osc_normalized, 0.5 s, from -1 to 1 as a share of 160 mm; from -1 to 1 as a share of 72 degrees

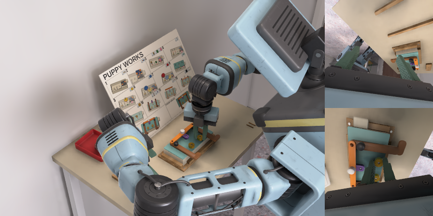R 445 65 64, -1 0 -100, -92 -38 1, 19. L 436 321 127, -34 -37 -87, 75 -66 -1, 90. Base. Camera -161 980 1068, 50 -59 -63, -77 -64 -1

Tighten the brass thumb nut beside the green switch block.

[0.000, 0.000, 0.000, -0.001, -0.001, 0.025, 0.37, 0.000, 0.000, 0.000, 0.000, 0.000, 0.000, -0.63, 0.000, 0.000, 0.000]
